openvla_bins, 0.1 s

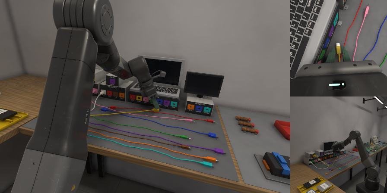R 56 45 795, 37 81 45, 20 40 -89, 22. Base. Camera 392, 6 -91 -40

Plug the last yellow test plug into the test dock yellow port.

128 132 130 128 128 128 50 128 128 128
